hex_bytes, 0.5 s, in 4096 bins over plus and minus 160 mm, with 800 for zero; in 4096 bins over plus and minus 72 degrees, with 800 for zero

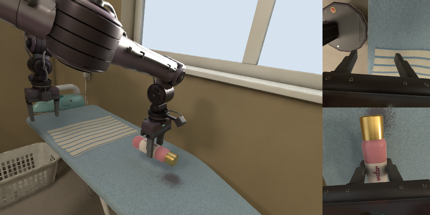R 16 349 540, 1 100 0, -58 1 -82, 41. L -456 338 704, 0 100 0, 66 0 75, 81. Base. Camera 1289, 4 33 94, 99 -12 0

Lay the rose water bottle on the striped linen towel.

1958E07C57FF801842C1A804803802800800800439800800800
